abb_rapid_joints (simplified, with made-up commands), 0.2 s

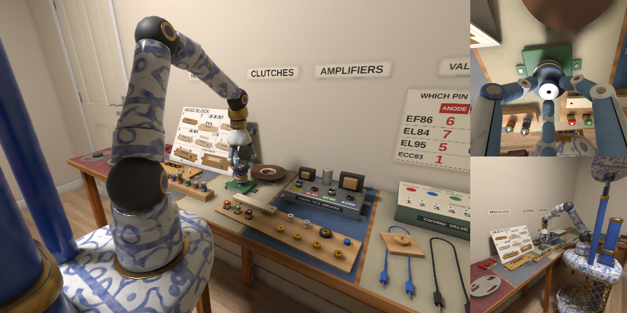R joints -35 30 -35 104 21 53 117, 506 60 876, 0 0 -100, -59 -81 0, 35, tips 0 -25 147, 22 12 146, -22 13 146. Torso joints 458. Base. Camera -156 -399 1220, 76 55 -35, 57 -82 -4
MoveAbsJ [-34.9,29.6,-35.0,104.3,20.8,52.8,116.6], v10, fine, tool0;
g_MoveTo 34.6;
Set_thumb [0.0,-25.2,146.7];
Set_index [22.2,12.4,146.3];
Set_middle [-22.0,12.5,146.2];
Set_torso [458.1];
Set_base [0.0,0.0,0.0];

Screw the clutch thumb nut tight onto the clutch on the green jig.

MoveAbsJ [-30.3,28.1,-28.7,104.2,16.6,51.9,93.5], v150, fine, tool0;
g_MoveTo 34.3;
Set_thumb [0.0,-24.7,146.7];
Set_index [21.9,12.4,146.3];
Set_middle [-22.1,12.6,146.2];
Set_base [0.0,-0.1,0.0];
